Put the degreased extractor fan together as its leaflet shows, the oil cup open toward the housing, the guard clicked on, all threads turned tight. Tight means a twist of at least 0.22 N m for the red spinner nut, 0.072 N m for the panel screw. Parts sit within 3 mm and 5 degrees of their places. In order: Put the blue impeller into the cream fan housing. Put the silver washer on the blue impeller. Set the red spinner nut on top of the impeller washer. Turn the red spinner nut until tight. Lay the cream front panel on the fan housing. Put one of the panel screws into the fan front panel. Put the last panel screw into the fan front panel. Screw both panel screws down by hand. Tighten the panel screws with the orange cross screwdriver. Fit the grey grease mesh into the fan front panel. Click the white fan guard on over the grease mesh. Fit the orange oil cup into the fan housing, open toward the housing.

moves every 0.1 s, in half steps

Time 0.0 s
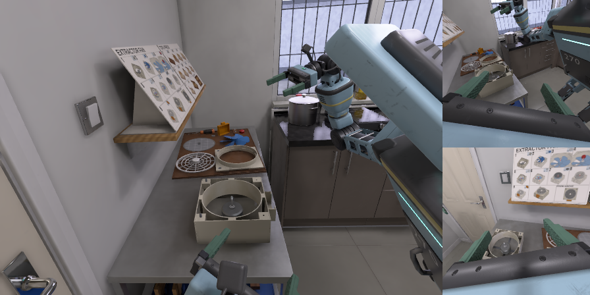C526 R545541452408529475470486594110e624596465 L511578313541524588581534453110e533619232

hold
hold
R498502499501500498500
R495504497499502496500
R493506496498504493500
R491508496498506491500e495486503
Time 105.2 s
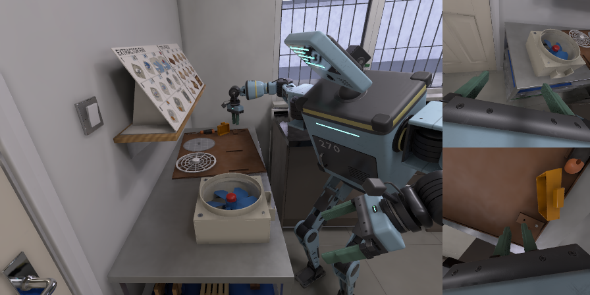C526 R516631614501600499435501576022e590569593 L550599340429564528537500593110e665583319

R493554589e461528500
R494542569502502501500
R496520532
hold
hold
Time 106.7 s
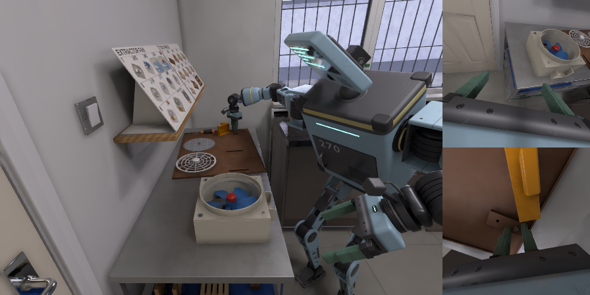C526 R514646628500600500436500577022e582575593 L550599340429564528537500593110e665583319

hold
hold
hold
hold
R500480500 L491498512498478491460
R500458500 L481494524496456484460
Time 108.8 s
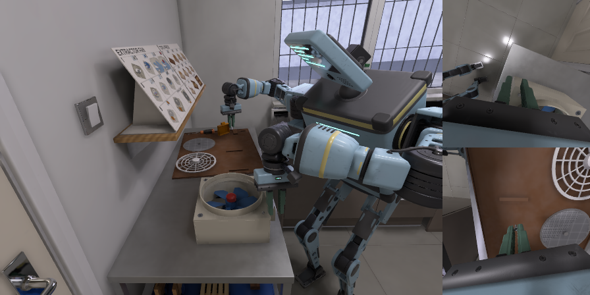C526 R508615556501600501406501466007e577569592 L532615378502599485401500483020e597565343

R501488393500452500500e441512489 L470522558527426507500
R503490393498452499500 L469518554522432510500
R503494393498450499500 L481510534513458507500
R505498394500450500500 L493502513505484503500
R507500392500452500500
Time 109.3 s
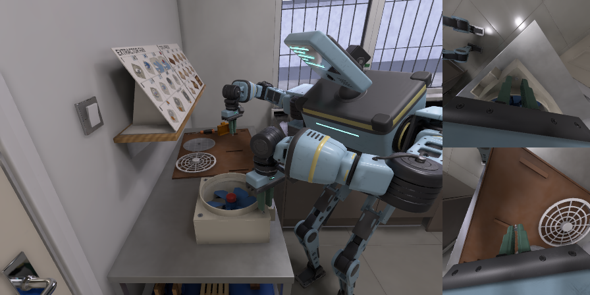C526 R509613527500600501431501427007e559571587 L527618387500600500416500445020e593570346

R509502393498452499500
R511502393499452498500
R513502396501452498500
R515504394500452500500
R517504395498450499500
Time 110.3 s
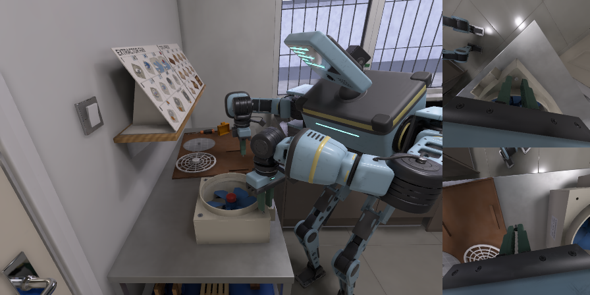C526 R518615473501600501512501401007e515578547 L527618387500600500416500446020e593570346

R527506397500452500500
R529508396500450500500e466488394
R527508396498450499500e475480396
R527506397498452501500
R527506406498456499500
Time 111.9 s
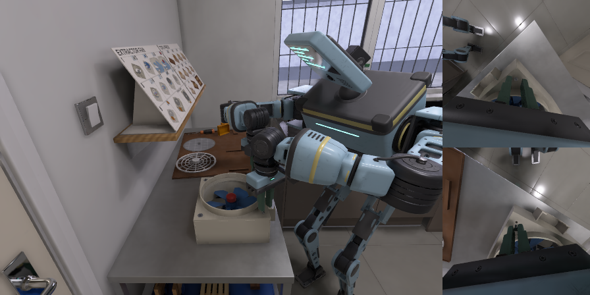C526 R528618437501600501565500424007e506578510 L527618387500600500416500446020e593570346

R504514499 L492528508
R504516499 L494530507
R500514500 L498522501498500499500
R500514500 L500512500
R500512500 L500504500500500500500
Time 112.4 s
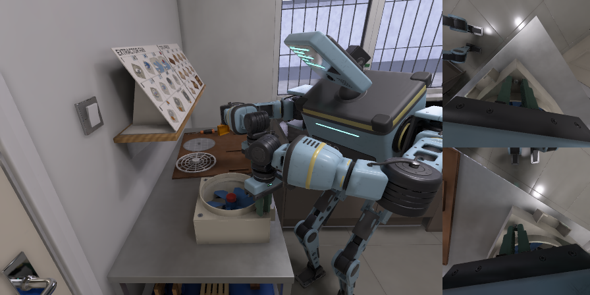C526 R528621437501600500565499424007e506580510 L526624388500600499416500446020e592573347

R500508500
hold
hold
L500500500500500500480
hold
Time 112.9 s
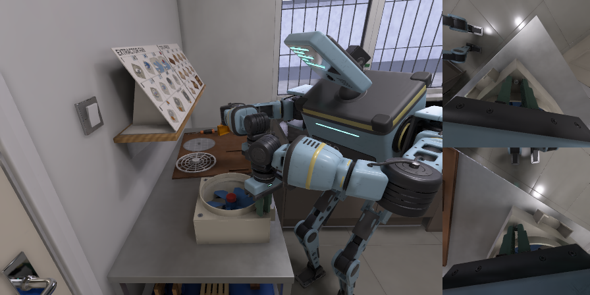C526 R528622437501600500565499424007e506581510 L526624388500600499416500446016e592573347

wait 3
L500500500
hold
hold
R500504500
R500510500 L500500500500508500500
R499512502 L500500500500544500500
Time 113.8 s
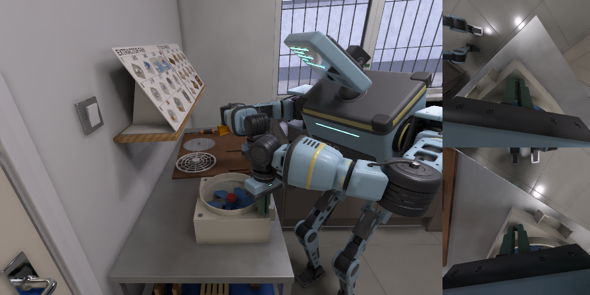C526 R528623437501600500565499424007e506581510 L526624388500600499416500446007e592573347

R499508502500506500500 L500500500500584500500
R499504502500544500500 L500500500500602500500
R499504502500584500500 L500500500501606498500e497494503
R499504502500602500500 L500500500501606498500
R499504502500606500500e499496502 L500500500500606500500
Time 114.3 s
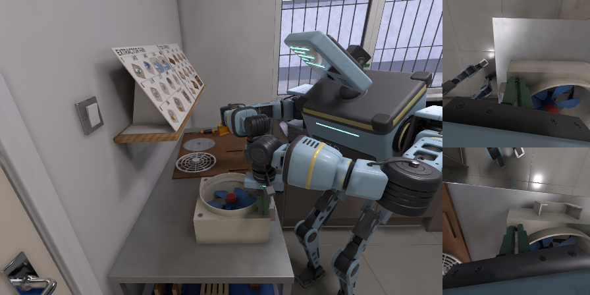C526 R528624437501600500520499402007e506582511 L526624388501600499406501534007e592573347

R499504502500606500500 L500500500500606500500
R499504502501606498500 L500500500500608500500
R499504502501608498500 L500500500500608500500
R500502500500608500500 L500500500500606500500
R500502500500606500500e500496500 L500500500501606498500
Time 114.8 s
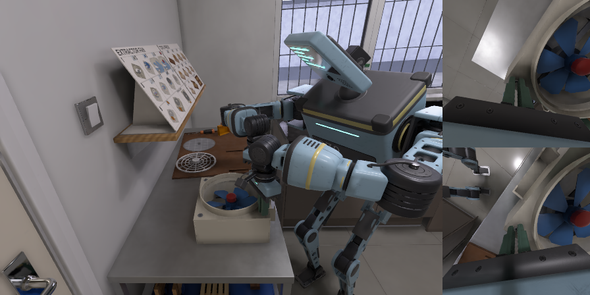C526 R528624437501600500436500423007e506582511 L526624388500600499468501595007e592574347

R500502500500606500500 L500500500501606498500
R500502500500606500500 L500500500500606500500
R500502500501606498500 L500502500500608500500
R500502500501606498500 L500502500501608498500
R500502500500606500500e500498500 L500502500501606498500e499494502
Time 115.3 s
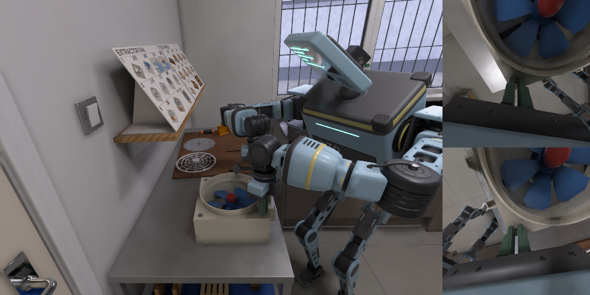C526 R529624437501600500402501521007e506582511 L526624388500600499570501572007e592574347

R498502499500606500500 L500502500501606498500
R498502499500606500500 L500502500502606501500
R498502499500606500500 L500502500502606499500
R498502499500606500500e499496502 L500502500501606498500
R498502499500606500500 L500502500500608500500
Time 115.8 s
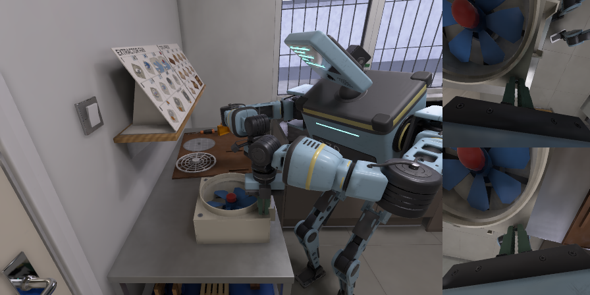C526 R529624437501600500454501589007e506581511 L526624388500600499600499491007e592574347

R498502501500606500500 L500502500500600500500
R498502501500606500500 L500502500500562500500
R498502501501604498500 L500502500500522500500
R498502501501604498500e499496502
R498502501500600500500
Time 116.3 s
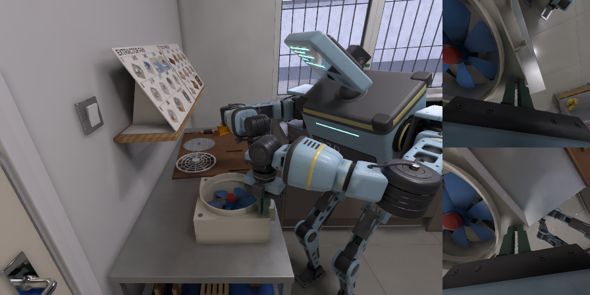C526 R529624437501600500549500587007e506581511 L526624388500600499578499437007e592574347

R498502501502562501500
R498502501502522501500
hold
hold
R498502501500500500510 L500502500500500500510
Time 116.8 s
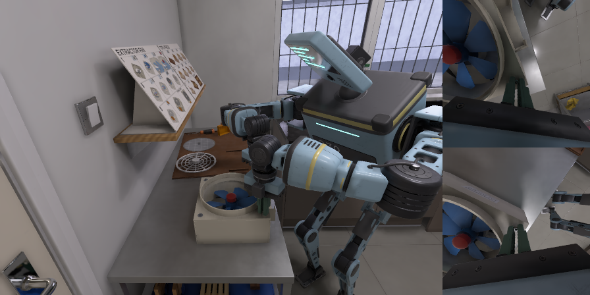C526 R529624437501600500578499563007e506581511 L526624388500600499578500438007e592574347

R498502501500500500508 L500502500500500500509
hold
hold
R502498501500492500500 L500498500500492500500
R502498501500456500500 L500498500500456500500
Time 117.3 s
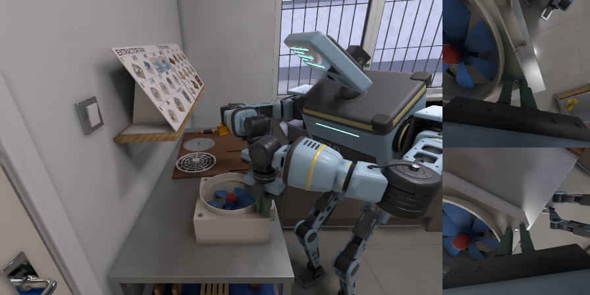C526 R528624437501600500576499564015e506581511 L526624388500600499579499439016e592574347

R500500500500416500500 L500500500500416500500
R500500500500398500500 L500500500500398500500
R500500500499394502500 L500500500500394500500e500494500
R500500500499394502500 L500500500500392500500
R500500500500396500500e500494500 L500500500500392500500
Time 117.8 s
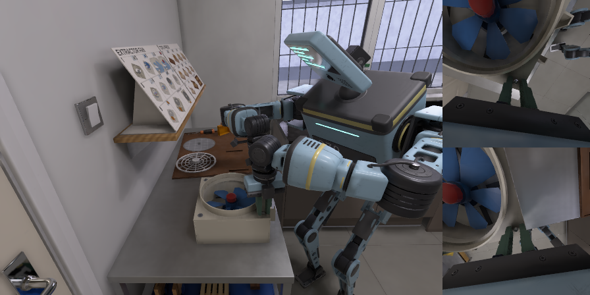C526 R528624437501600500498500600015e506582511 L526624388500600499597500524016e592574347

R500500500500396500500 L500500500500394500500
R500500500500394500500 L500500500498394499500
R500500500500394500500 L500500500498394499500
R500500500500394500500 L500500500500394500500
R500500500500394500500 L500500500499394502500
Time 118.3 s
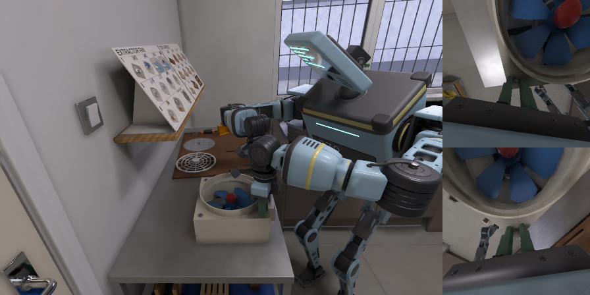C526 R528624437501600500415501553015e506582510 L526624388501600499532500595016e592574347

R500500500500394500500e499496502 L500500500499394502500
R500500500500396500500 L500500500500394500500
R500500500500396500500 L500500500500392500500
R500500500498394499500 L500500500500392500500
R500500500498394499500 L500500500500394500500
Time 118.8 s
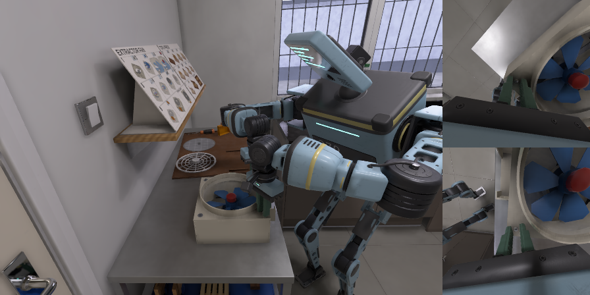C526 R528624437501600500409501459015e506582511 L526624388500600499438501578016e592574347

R500500500500394500500e499496502 L500500500500394500500
R500500500500394500500 L500500500500394500500
R500500500500396500500 L500500500500394500500e500492500
R500500500499396502500 L500500500500394500500
R500500500499394502500 L500498500498392499500
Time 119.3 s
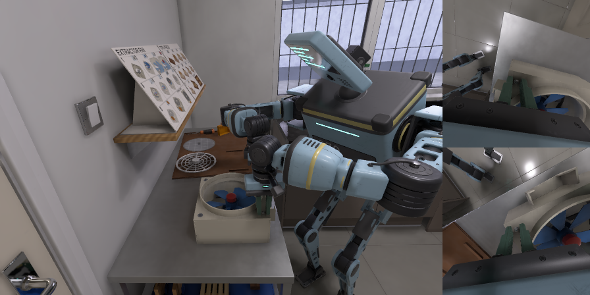C526 R528624437501600500484500401015e506582511 L526624388500600499400500491016e592573347

R500500500500394500500 L500498500500400500500
R500500500500394500500e500494500 L500500500500438500500
R500500500500402500500 L500500500500478500500
R500500500500438500500
hold
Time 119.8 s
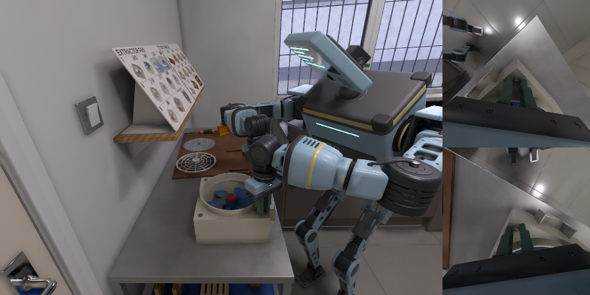C526 R528624437501600500562499421015e506581511 L526624388500600499416500446016e592573347

hold
R500500500500500500500 L500500500500500500484
hold
hold
hold
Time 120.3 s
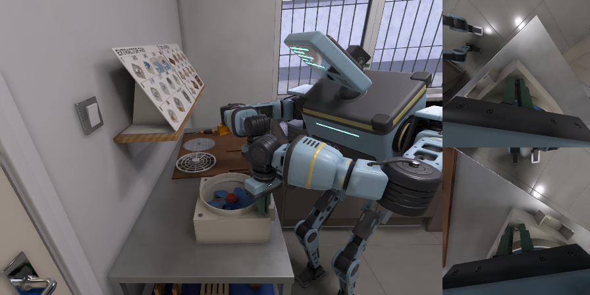C526 R528624437501600500565499424015e506581511 L526624388500600499416500446007e592573347

R500500500500500500484 L500500500500508500500
L500500500500544500500
R500500500500508500500 L500500500500584500500
R499500502500544500500 L500500500500602500500
R500500500500584500500 L500500500501606498500
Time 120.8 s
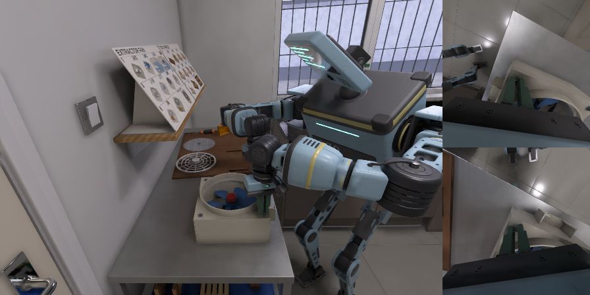C526 R528624437501600500560499420007e506581511 L526624388500600499401500485007e592573347

R500500500502602501500 L500500500501606498500
R499500502500606500500 L500502500500606500500
R499500502500606500500e499494502 L500500500500606500500
R499500502501604498500 L500500500500608500500
R499500502501604498500 L500500500500608500500e502496499
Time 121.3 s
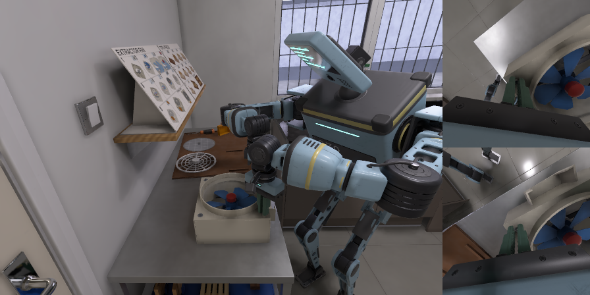C526 R528624437501600500470500404007e506581511 L526624388501600499433501575007e592574347

R499500502500606500500 L500502500500606500500
R499500502502606501500 L500502500500606500500
R499500502502606501500 L500500500501606498500
R499500502500606500500 L500500500501606498500
R499500502500606500500e499496502 L500502500502608501500
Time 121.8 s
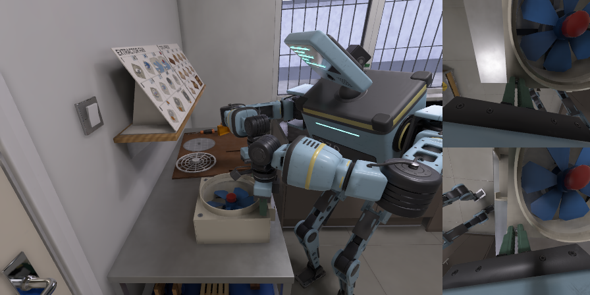C526 R528624437501600500404501472007e506582511 L526624388501600499526501596007e592574347

R499500502501606498500 L500502500502608501500
R499500502501606498500 L500500500501606498500
R499500502500604500500 L500500500501606498500
R499500502502604501500 L500502500500606500500
R499500502502606499500e500494500 L500502500500606500500
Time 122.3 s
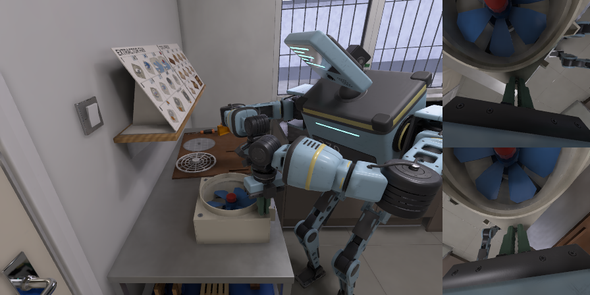C526 R528624437501600499423501564007e506582511 L526624388500600499595500530007e592574347

R499500502501606498500 L500500500501606498500
R499500502500606500500 L500500500501608498500
R499500502500606500500 L500502500500600500500
R500500500500606500500 L500500500500562500500
R500500500502606501500e498496499 L500500500501522498500
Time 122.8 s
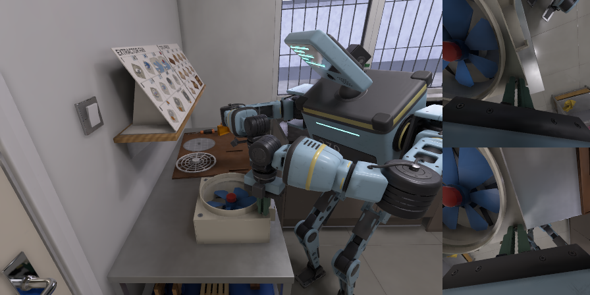C526 R528624437501600499522500598007e506582511 L526624388500600499579499439007e592574347

R500500500500604500500 Le500494500
R499500502500598500500 L500500500500500500500
R499500502501562498500
hold
hold
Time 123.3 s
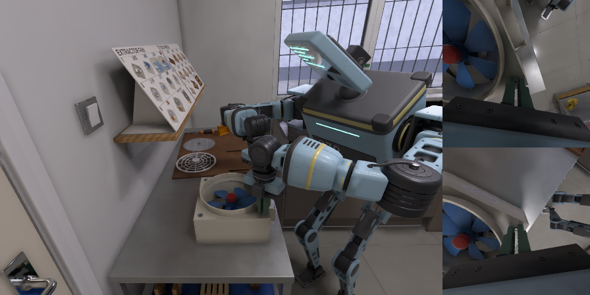C526 R528624437501600500577500563008e506581511 L526624388500600500578499438007e592574347

hold
R500500500500500500510 L500500500500500500510
R500500500500500500508 L500500500500500500509
hold
hold
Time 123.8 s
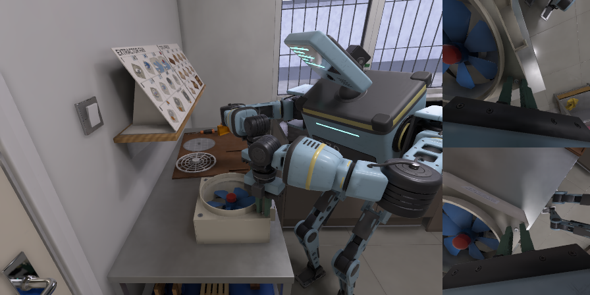C526 R528624437501600499578500563016e506581511 L526624388500600500578499438016e592574347

R500500500502476501500 L500502500500476500500
R500500500502434501500 L500500500500434500500
R500500500500406500500 L500500500498404499500
R500500500498396499500e499496502 L500500500498394499500
R500500500500394500500 L499500502500394500500
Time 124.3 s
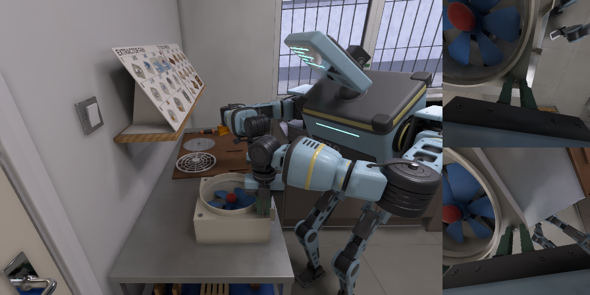C526 R528624437501600500527500596016e506581511 L526624388501600499600499495016e592574347

R500498500500394500500 L500500500499394502500
R500498500500394500500 L500498500499394502500
R500500500500396500500 L500500500500394500500
R500500500498396501500e501496504 L500500500500394500500
R500500500498394499500 L500502500500392500500
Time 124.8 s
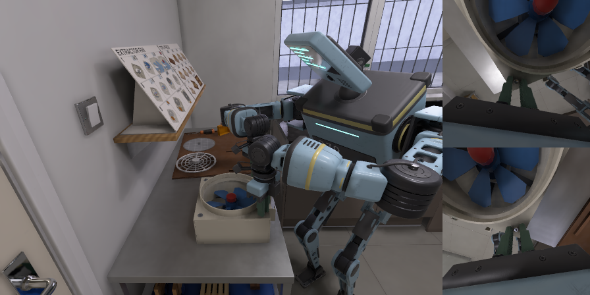C526 R528624437501600500435501576016e506581511 L526624388501600499559500581016e592574347

R500500500500394500500 L500500500500392500500
R500502500500394500500 L500502500500394500500
R500500500499394502500 L500500500500394500500
R500500500500396500500 L500500500500394500500
R500500500500396500500e500496500 L500500500498394499500e500492500
